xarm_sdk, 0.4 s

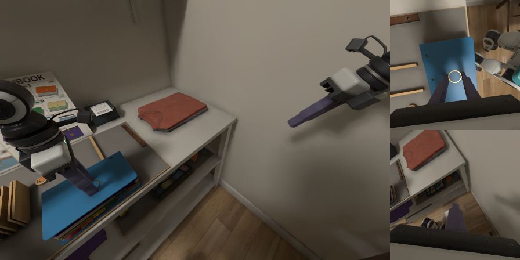R 457 -343 186, 31 33 -89, 10 -94 -31, 0. L 353 282 76, -6 -5 -100, -75 -65 8, 40. Base. Camera 154 -6 439, 75 -5 -66, -7 -100 0
right.set_servo_cartesian([457.4, -343.0, 185.9, -160.7, -18.8, -0.5])
right.set_gripper_position(0)
left.set_servo_cartesian([353.2, 282.5, 75.5, 175.5, -0.1, -48.9])
left.set_gripper_position(267)
base.move(0.0, 0.0, 0.0)

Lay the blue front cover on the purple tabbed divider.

right.set_servo_cartesian([457.3, -343.0, 186.0, -160.7, -18.8, -0.5])
right.set_gripper_position(1)
left.set_servo_cartesian([353.3, 282.6, 70.9, 176.9, -0.3, -48.8])
left.set_gripper_position(199)
base.move(-0.1, 0.0, 0.0)
